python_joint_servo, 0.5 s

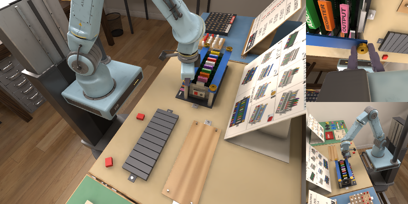R joints -22 23 -10 119 -5 45 -24, 472 98 111, 1 0 -100, 34 -94 0, 24. Torso joints 460. Base. Camera 632 -383 567, -37 53 -76, 88 46 -11
arm.servo_j([-0.382, 0.396, -0.183, 2.077, -0.095, 0.779, -0.424])
arm.gripper.move(0.024)
torso.move(0.460)
base.move(0.000, 0.000, 0.000)

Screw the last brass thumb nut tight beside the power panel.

arm.servo_j([-0.590, 0.446, -0.467, 2.039, 0.078, 0.827, 0.487])
arm.gripper.move(0.000)
